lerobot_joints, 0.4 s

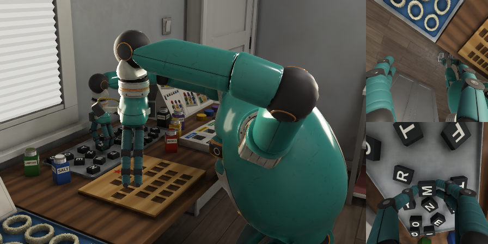R joints 102 66 -69 90 93 -90 -90, 564 -235 37, 0 0 -100, -74 68 0, 31, tips 0 -24 145, 12 24 146, -12 24 147. L joints 46 129 -2 105 -50 98 -67, 372 402 258, 0 0 -100, 0 -100 0, 126, tips 0 75 145, 12 -74 147, -12 -74 147. Torso joints 393. Base. Camera 293 1153 606, -2 -95 -32, -100 2 2
{"right_j1.pos": 102.3, "right_j2.pos": 66.1, "right_j3.pos": -69.0, "right_j4.pos": 90.0, "right_j5.pos": 92.6, "right_j6.pos": -90.4, "right_j7.pos": -90.3, "right_grip.pos": 25, "right_thumb_x.pos": 0.0, "right_thumb_y.pos": -24.4, "right_thumb_z.pos": 145.1, "right_index_x.pos": 11.5, "right_index_y.pos": 24.1, "right_index_z.pos": 146.3, "right_middle_x.pos": -11.5, "right_middle_y.pos": 23.9, "right_middle_z.pos": 146.7, "left_j1.pos": 45.9, "left_j2.pos": 128.6, "left_j3.pos": -2.4, "left_j4.pos": 104.9, "left_j5.pos": -50.1, "left_j6.pos": 97.5, "left_j7.pos": -66.6, "left_grip.pos": 100, "left_thumb_x.pos": 0.0, "left_thumb_y.pos": 75.1, "left_thumb_z.pos": 145.4, "left_index_x.pos": 11.5, "left_index_y.pos": -74.1, "left_index_z.pos": 146.5, "left_middle_x.pos": -11.5, "left_middle_y.pos": -74.1, "left_middle_z.pos": 146.5, "t1.pos": 392.7, "forward.pos": 0.0, "left.pos": 0.0, "turn_left.pos": 0.0}

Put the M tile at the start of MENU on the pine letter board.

{"right_j1.pos": 107.1, "right_j2.pos": 63.6, "right_j3.pos": -69.2, "right_j4.pos": 93.6, "right_j5.pos": 95.5, "right_j6.pos": -92.9, "right_j7.pos": -84.4, "right_grip.pos": 13, "right_thumb_x.pos": 0.0, "right_thumb_y.pos": -14.7, "right_thumb_z.pos": 142.5, "right_index_x.pos": 11.5, "right_index_y.pos": 15.3, "right_index_z.pos": 144.4, "right_middle_x.pos": -11.5, "right_middle_y.pos": 15.2, "right_middle_z.pos": 144.7, "left_j1.pos": 45.6, "left_j2.pos": 128.5, "left_j3.pos": -2.4, "left_j4.pos": 105.0, "left_j5.pos": -50.2, "left_j6.pos": 97.4, "left_j7.pos": -66.6, "left_grip.pos": 100, "left_thumb_x.pos": 0.0, "left_thumb_y.pos": 75.1, "left_thumb_z.pos": 145.4, "left_index_x.pos": 11.5, "left_index_y.pos": -74.1, "left_index_z.pos": 146.5, "left_middle_x.pos": -11.5, "left_middle_y.pos": -74.1, "left_middle_z.pos": 146.5, "t1.pos": 393.8, "forward.pos": 0.0, "left.pos": 0.0, "turn_left.pos": 0.0}
